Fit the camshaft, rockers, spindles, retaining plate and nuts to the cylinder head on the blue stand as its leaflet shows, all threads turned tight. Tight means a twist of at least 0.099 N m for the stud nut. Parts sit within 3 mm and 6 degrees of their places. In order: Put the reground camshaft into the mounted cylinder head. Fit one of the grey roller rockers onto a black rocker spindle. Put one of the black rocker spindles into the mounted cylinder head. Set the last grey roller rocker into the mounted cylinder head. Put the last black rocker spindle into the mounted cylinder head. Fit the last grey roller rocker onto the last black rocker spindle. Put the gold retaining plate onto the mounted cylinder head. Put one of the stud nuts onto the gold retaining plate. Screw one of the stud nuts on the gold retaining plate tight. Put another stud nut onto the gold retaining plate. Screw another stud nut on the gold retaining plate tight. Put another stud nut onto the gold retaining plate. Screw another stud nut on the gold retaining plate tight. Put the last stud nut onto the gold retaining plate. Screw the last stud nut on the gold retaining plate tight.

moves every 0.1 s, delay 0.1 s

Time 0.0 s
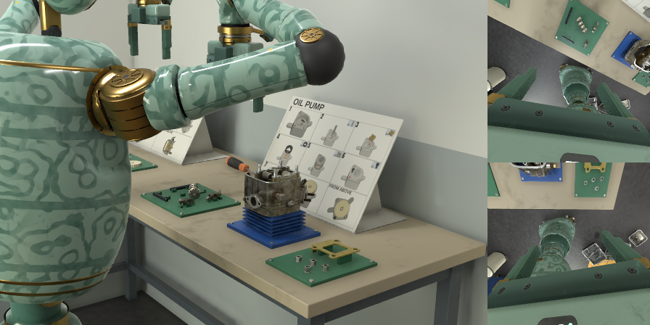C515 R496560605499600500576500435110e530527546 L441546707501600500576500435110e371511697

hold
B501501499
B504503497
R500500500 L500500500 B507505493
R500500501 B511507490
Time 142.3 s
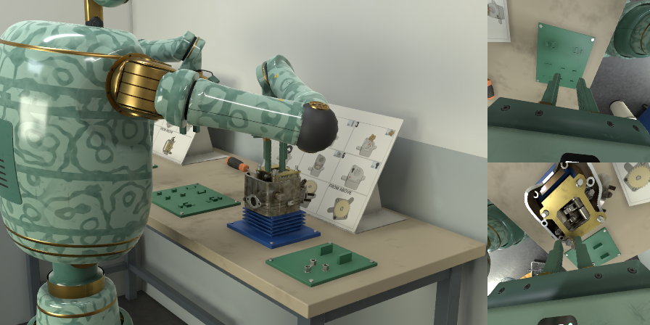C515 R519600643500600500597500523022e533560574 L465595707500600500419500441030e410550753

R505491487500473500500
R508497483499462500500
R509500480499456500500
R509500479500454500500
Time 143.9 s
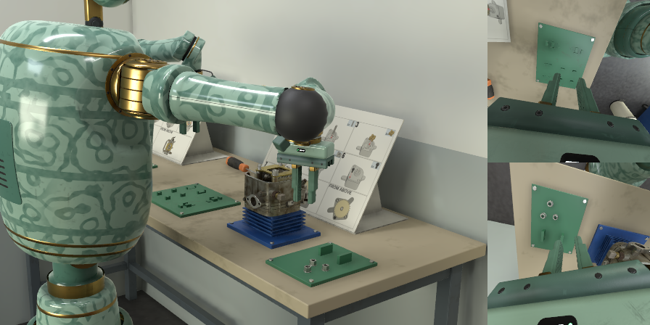C515 R534617609499600500405499531022e522552539 L465595706501600500419500441030e410550753

R507537483500466499500
R505527487500475499500
R502515492500485500500
R501505497500494500500
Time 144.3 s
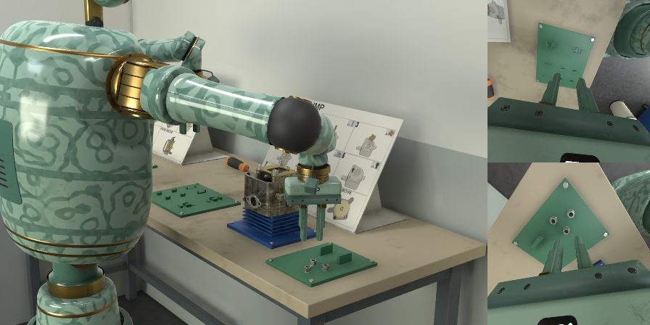C515 R536632602500600500401499485022e520554536 L465595706500600500419500441030e410550753

hold
hold
R500508500e501507500
R500516500500499500500
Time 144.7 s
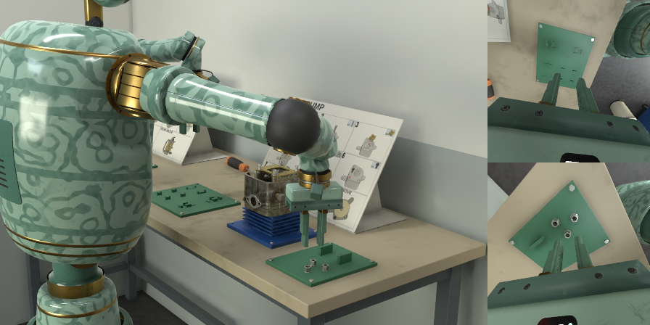C515 R537633602500600500402500482022e520555537 L465595706501600500419500441030e410551753

R501519500
R501517501501500499500
R499515500
R499512500
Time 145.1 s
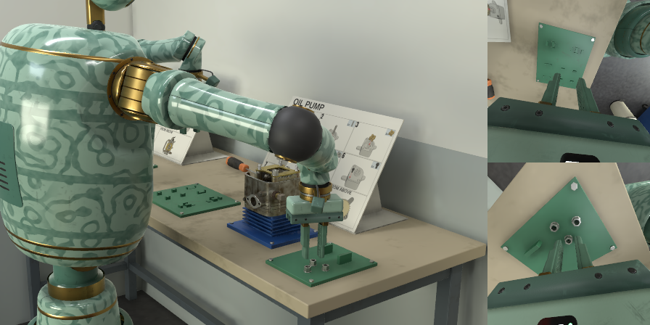C515 R537641602500600500402500481022e521558538 L465595706501600500419500441030e410551753

R500507500
R500502500
hold
R499499500500500500478
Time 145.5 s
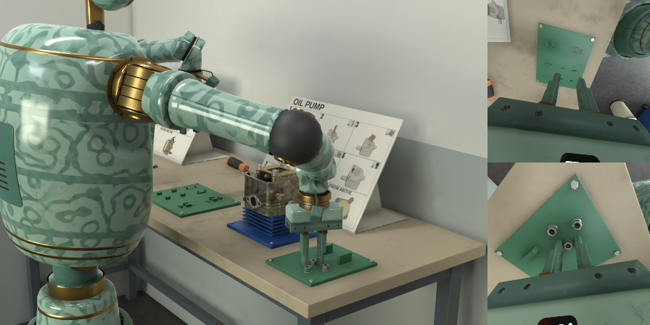C515 R537644602500600500402500481022e521559538 L465595706500600500419500441030e410551753

hold
hold
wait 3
R500500499500500500510
R500500499500500500506
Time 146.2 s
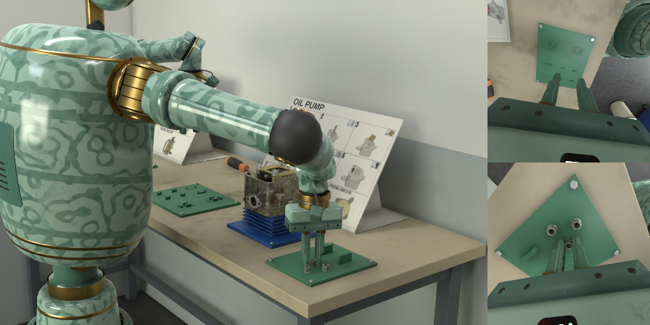C515 R537644602500600500402500481015e521559538 L465595706500600500419500441030e410551753

hold
hold
hold
R499498500
hold
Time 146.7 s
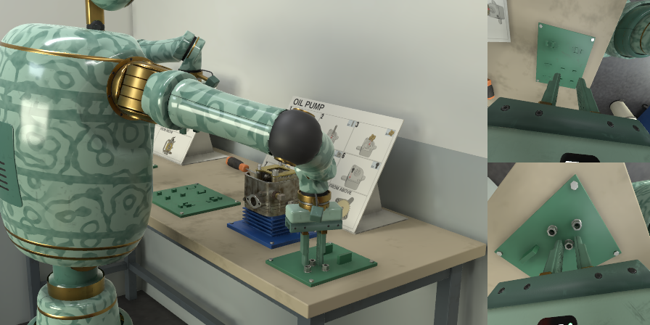C515 R537644602500600500402500481021e521559538 L465595706500600500419500441030e410551753

hold
R500499500500500500479
hold
hold
